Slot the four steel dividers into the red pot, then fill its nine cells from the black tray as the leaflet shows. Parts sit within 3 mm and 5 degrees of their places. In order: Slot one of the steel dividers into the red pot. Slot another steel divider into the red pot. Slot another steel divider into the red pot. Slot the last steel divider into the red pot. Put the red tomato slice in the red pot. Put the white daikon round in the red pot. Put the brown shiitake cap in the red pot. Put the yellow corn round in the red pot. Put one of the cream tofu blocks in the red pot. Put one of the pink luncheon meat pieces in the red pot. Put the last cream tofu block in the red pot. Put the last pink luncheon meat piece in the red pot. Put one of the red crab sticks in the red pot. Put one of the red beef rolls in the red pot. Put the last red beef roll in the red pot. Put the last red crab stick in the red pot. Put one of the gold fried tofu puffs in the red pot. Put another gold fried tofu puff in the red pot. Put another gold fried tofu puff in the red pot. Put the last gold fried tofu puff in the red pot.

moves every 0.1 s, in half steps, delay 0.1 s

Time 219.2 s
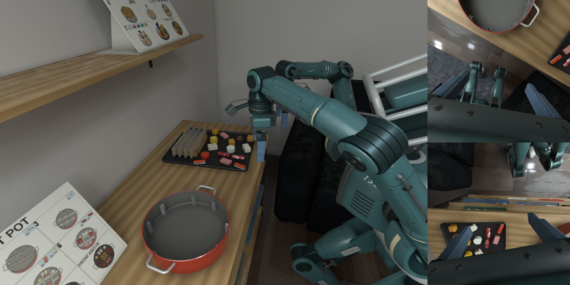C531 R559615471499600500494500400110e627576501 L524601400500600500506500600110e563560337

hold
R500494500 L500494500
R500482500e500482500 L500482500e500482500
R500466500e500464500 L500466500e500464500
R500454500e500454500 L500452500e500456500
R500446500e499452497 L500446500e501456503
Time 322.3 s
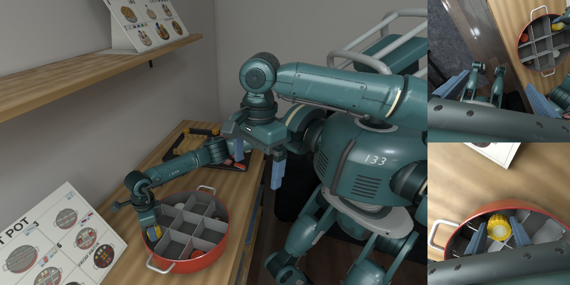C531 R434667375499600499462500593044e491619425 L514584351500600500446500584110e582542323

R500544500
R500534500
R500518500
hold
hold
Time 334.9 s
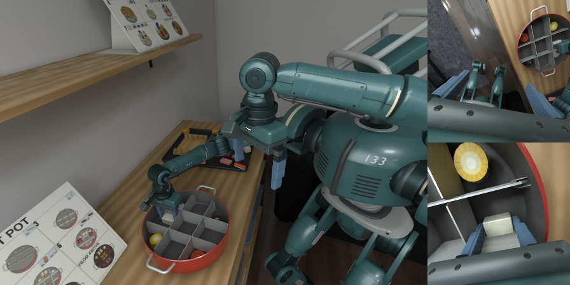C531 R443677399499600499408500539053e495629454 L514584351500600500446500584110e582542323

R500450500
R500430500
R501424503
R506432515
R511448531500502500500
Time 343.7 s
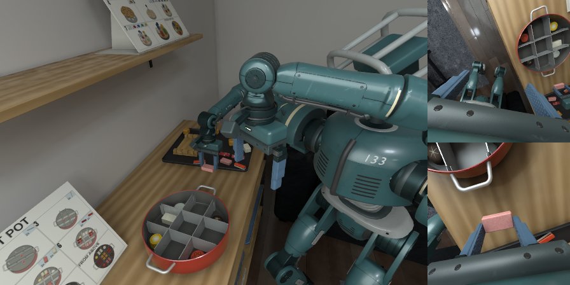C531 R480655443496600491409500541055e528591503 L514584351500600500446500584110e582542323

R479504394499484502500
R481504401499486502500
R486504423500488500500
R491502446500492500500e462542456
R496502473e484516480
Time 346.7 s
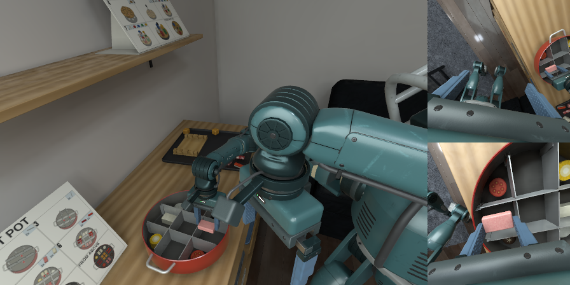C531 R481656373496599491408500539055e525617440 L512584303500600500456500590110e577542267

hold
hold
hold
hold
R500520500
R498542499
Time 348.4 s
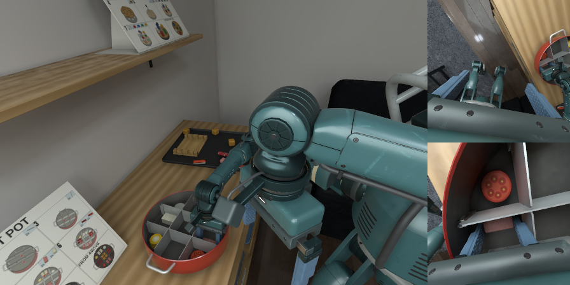C531 R481678373496599490408500539055e527621441 L512584303500600500456500590110e577542267

hold
R500488500
R500460500
R500436500
R500420500
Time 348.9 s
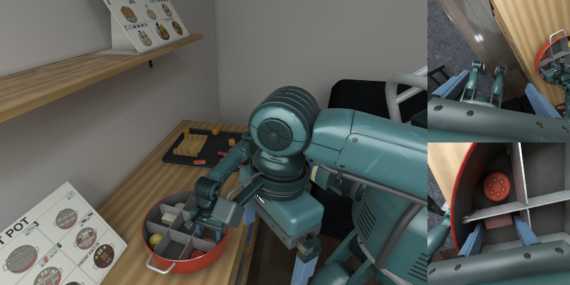C531 R481671373496599490408500539059e526619441 L512584303500600500456500590110e577542267

R502422507500502500500
R506434519500504500500
R513452542501508498500
R521464568503512499500
R529478590503516499500
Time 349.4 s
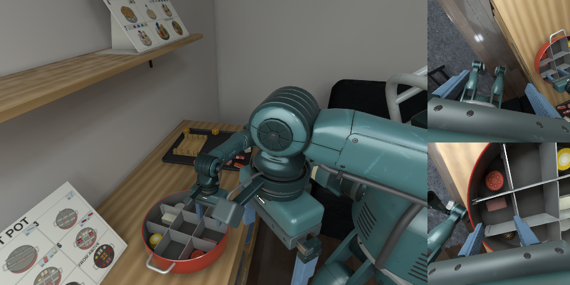C531 R484655382495600492410500544059e532609447 L512584303500600500456500590110e577542267

R534488600503520499500
R536496607503520499500
R535502609502520501500
R535504609500520500500e589420507
R535506609501522498500
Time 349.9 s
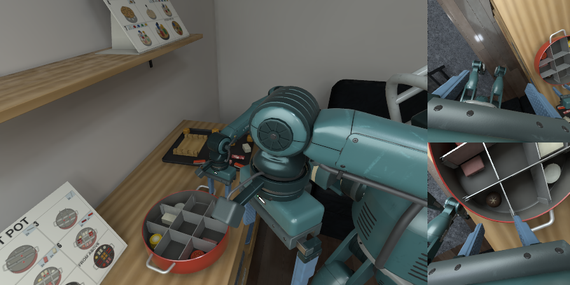C531 R493654411495600494420500560059e557579454 L512584303500600500456500590110e577542267

R535506609503522499500
R536506607503520499500
R535506609503520499500
R535506609503520497500
R536506607503520497500
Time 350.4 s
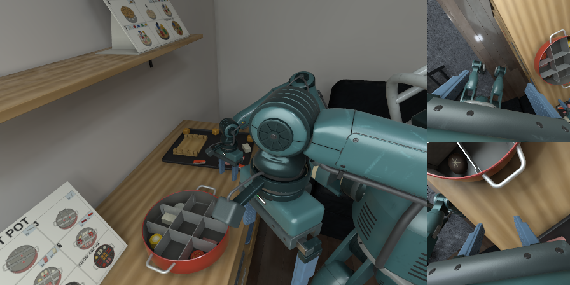C531 R503656440496600496433500574059e573570453 L512584303500600500456500590110e577542267

R534506606501520498500
R536506607501520498500
R536506607503520499500
R534506604503520499500
R536506607503520497500e511518506
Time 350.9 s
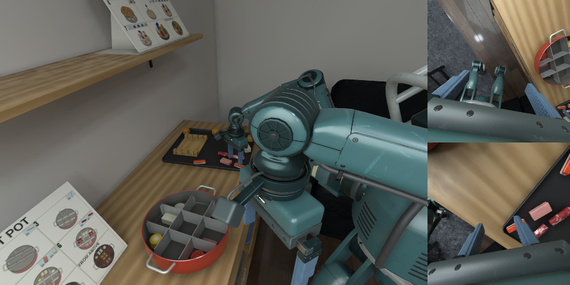C531 R512658469497600498448500586059e580570453 L512584303500600500456500590110e577542267

R536506607503520497500
R534506604501520498500
R534506606501520498500
R536506607501520498500
R534506604503518499500
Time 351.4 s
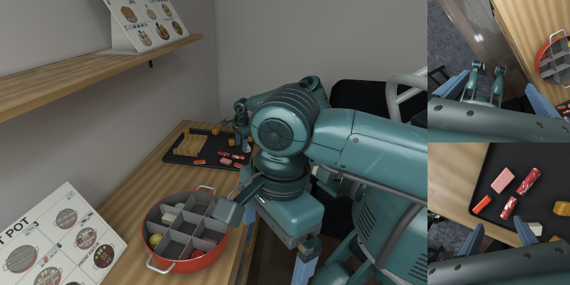C531 R522660498499600499465501594059e578578456 L512584304500600500456500590110e577543267

R534506600503518499500
R529506584503516499500
R519504561501512498500
R511502537501506498500
R503500516503502499500
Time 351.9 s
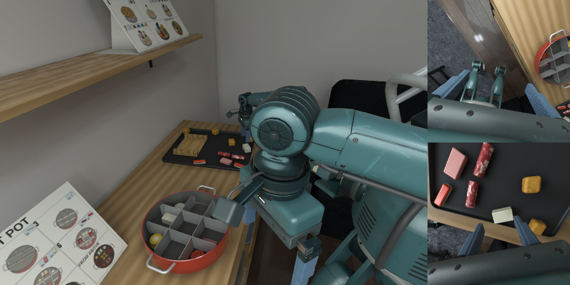C531 R528661518500600499477501597059e570587458 L512584304500600500456500590110e577543268

hold
hold
hold
R502524501500502500503
R501548503
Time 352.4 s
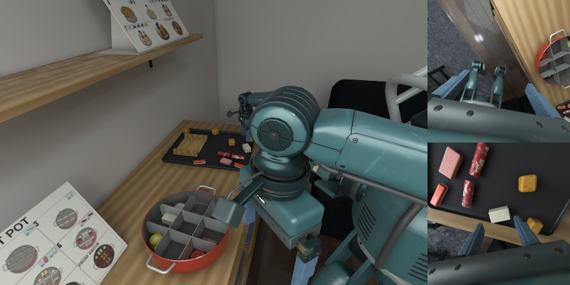C531 R528663518500600501478500597062e570588458 L512584303500600500456500590110e577543268

R499560502
R500560500
R500552500
R501540503
R500524500
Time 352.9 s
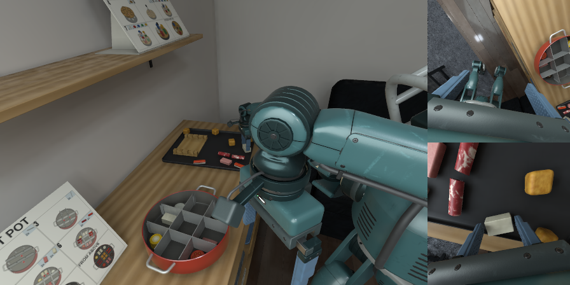C531 R528677518500600500478500598062e567596459 L512584303500600500456500590110e577543268

hold
hold
hold
R502500501500500500497
R500500500500500500496
hold
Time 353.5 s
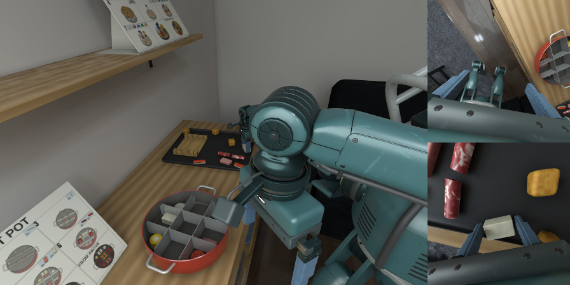C531 R528678518500600500478500598058e567596459 L512584303500600500456500590110e577543268

R500500500500500500497
hold
R500500500500500500497
hold
R500500500500500500497
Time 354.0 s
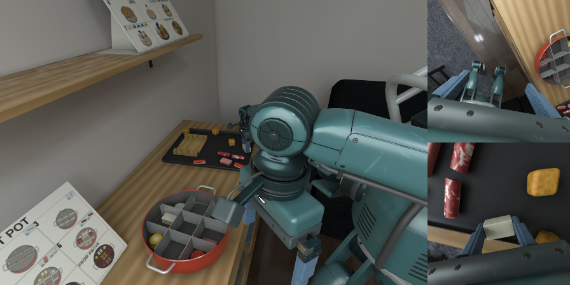C531 R528678518500600500478500598052e567596459 L512584303500600500456500590110e577543268

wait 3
R500500500500500500497
R500500500500500500496
R500500500500500500508
R500498500500500500508
R500496500
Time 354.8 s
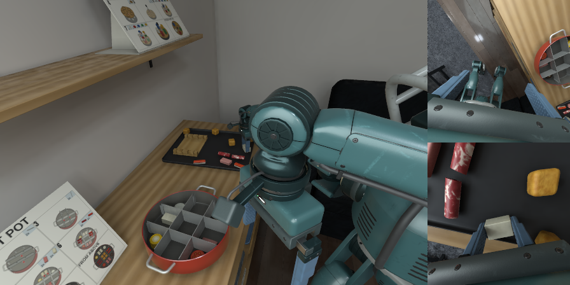C531 R528678518500600500478500597047e567596459 L512584304500600500456500590110e577543268

R500494500
R500488500
R498476499500500500508
R498454499
R499432497
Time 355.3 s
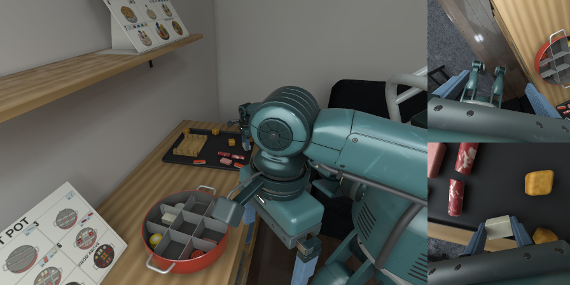C531 R528672518500600501478499598046e568593459 L512584304500600500456500590110e577543268

R491422489500498500500
R483424475500494500500e523458493
R470436456500490500508
R458450442500488500500
R448468428498486499500
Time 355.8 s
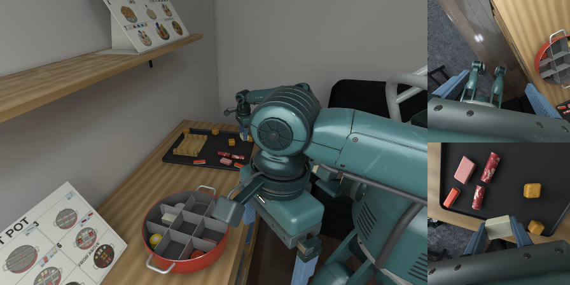C531 R522654510500600501472499596045e573580457 L512584304500600500456500590110e577542267

R440482416498482499500
R437494411500480500500
R437502411500482500500
R437504411497482501500
R437506411497482501500e479502499
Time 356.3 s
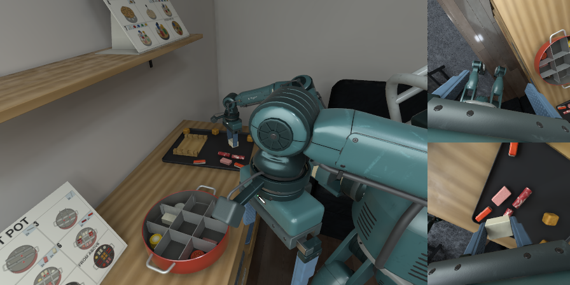C531 R506652486500600501456499590045e570574455 L512584303500600500456500590110e577542267

R436506409500480500500e475508500
R437504411500480500500
R437504411500482500500
R437504411500482500500
R437506411500482500500
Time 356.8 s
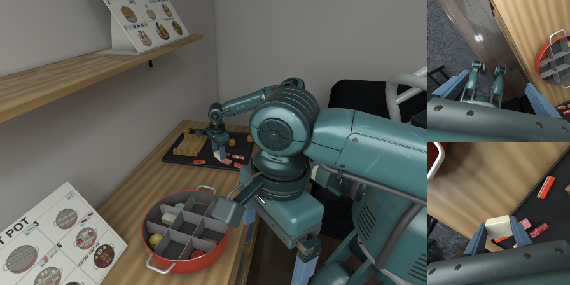C531 R488653462500600501441499580045e561577454 L512584303500600500456500590110e577543268

R437506411499482502500
R436506409499480502500
R438504409498480499500
R437504411498482499500
R437506411500482500500
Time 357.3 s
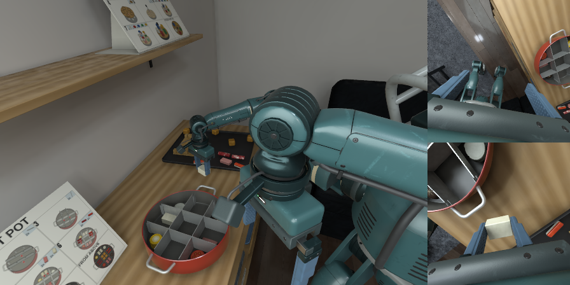C531 R471655437500600500427500569045e545590453 L512584303500600500456500590110e577543268

R437506411500482500500
R436506413499480502500e422604457
R437506411499480502500
R438504409500480500500
R438508409500482500500
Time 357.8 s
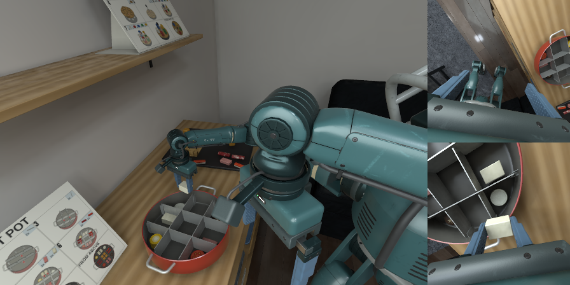C531 R454656413499600500416500555045e524616440 L512584304500600500456500590110e577542267

R438506409500482500500
R440504414499482502500
R444504422499482502500
R458504442499486502500
R472502459500492500500
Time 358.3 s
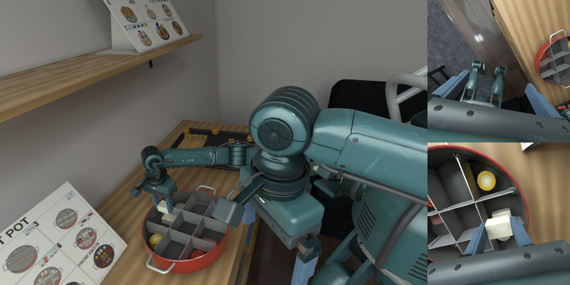C531 R439657392499600500409499541045e508620418 L512584303500600500456500590110e577542267

R486502480
hold
hold
hold
hold
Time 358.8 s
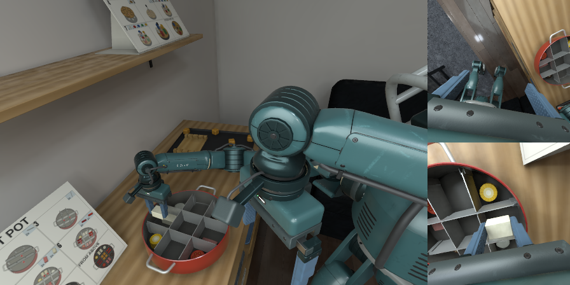C531 R438657389499600500408499540045e507620415 L512584304500600500456500590110e577542267

R503518499500498500500
R503536499
R500550500
R500554500
R500556500
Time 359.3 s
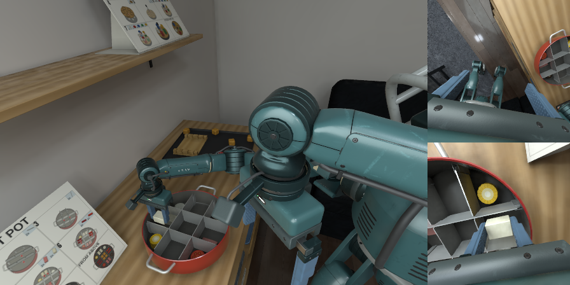C531 R438667389499600500408499539045e508624416 L512584303500600500456500590110e577542267

R500554500499500502500
R500544500
R500532500
R500516500
hold
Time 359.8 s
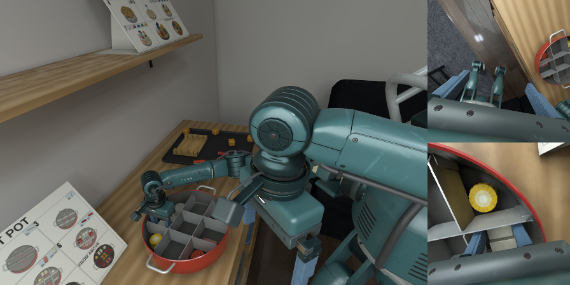C531 R438677389499600500408499539045e509627416 L512584303500600500456500590110e577542267

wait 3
R500500500500500500510
R500500500500500500508
hold
hold
R500486500
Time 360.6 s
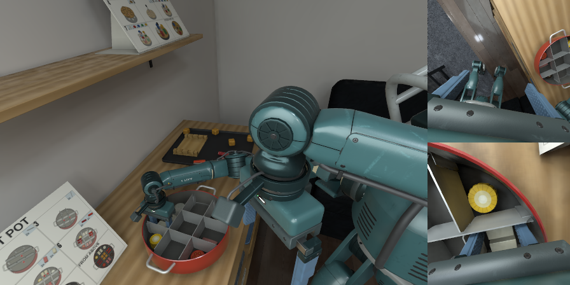C531 R438677389499600500408499539055e509627416 L512584303500600500456500590110e577542267

R500464500
R500442500
R500428500
R504428506
R511442518
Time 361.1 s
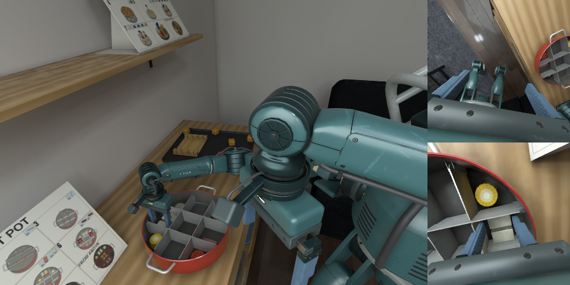C531 R438664389498600500408499539053e508622417 L512584303500600500456500590110e577542267

R523456537500502500500
R535468558500504500500
R547478575500504500500
R552490585501504498500
R555498588501504498500
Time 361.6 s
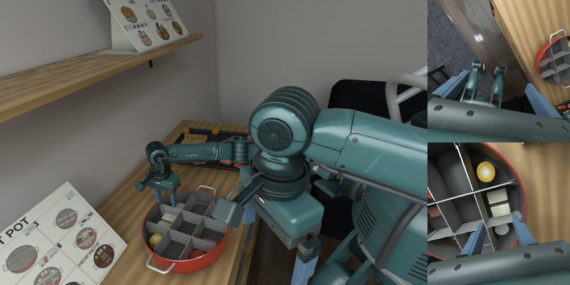C531 R447654403498600500409498541053e517618433 L512584304500600500456500590110e577543267

R554504590500504500500
R556506591500504500500
R556506591500506500500
R556504591
R556504591501504498500
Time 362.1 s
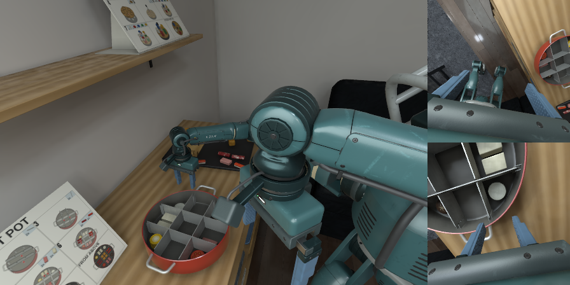C531 R462656428498600500411498545053e537602450 L512584304500600500456500590110e577543267

R554506590500506500500
R554508590498506499500
R556506591500506500500
R556506591500504500500
R556506591500504500500
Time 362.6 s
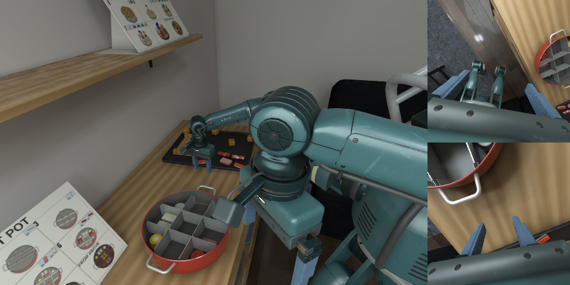C531 R477658452499600500413499549053e552583454 L512584303500600500456500590110e577543267

R556506591500506500500
R556508591501506498500
R554508590501504498500
R555508588500504500500
R552506583500504500500
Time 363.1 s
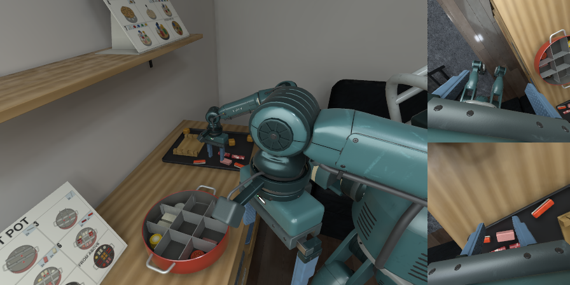C531 R492660477500600500415500553053e560579455 L512584303500600500456500590110e577543267

R544504570501504498500
R531504551
R518504529
R507502511
hold
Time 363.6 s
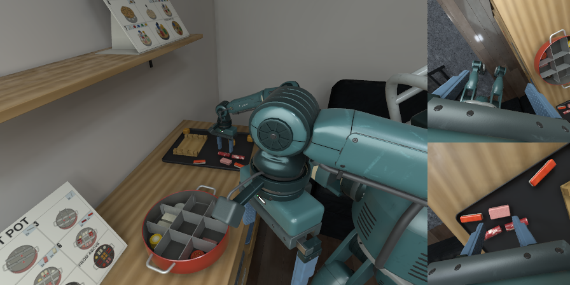C531 R501661491500600500416500555053e562580456 L512584304500600500456500590110e577542267

hold
R499516502502502501514
R499534502
R498546499500502500500
R497546501
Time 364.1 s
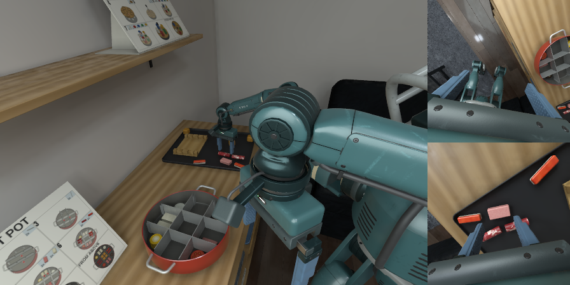C531 R501666491500600501417500555066e560582456 L512584303500600500456500590110e577542267

R497548501
R500548500
R501544498
R500534500
R500518500
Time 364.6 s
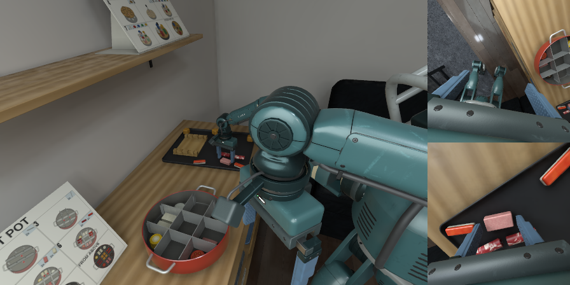C531 R500678491500600500417500556067e556587456 L512584304500600500456500590110e577542267

R500506500
hold
R500500500
R500500500500502500497
hold
R500500500500500500497
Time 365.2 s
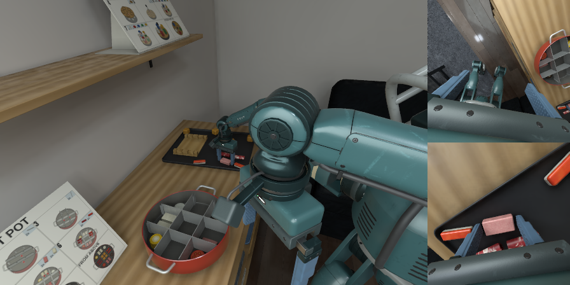C531 R500680491500600500417500556064e556587456 L512584303500600500456500590110e577542267

hold
R500500500500500500497
hold
R500500500500500500497
hold
